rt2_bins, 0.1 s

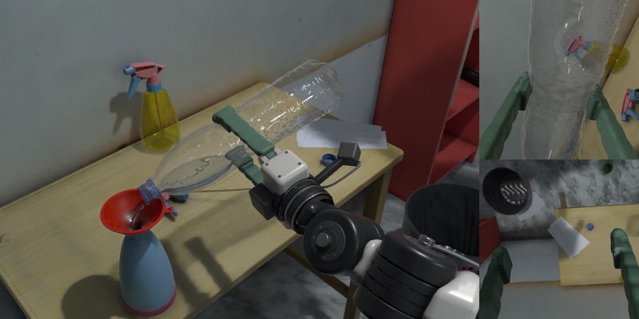R 432 36 1189, 0 0 -100, 0 100 0, 124. L 580 471 943, 96 -29 1, -6 -22 -97, 65. Camera 171 915 1369, 53 -59 -61, -75 -66 -2

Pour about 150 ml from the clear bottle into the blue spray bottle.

0 128 128 128 128 128 128 0 128 128 129 128 128 128 129
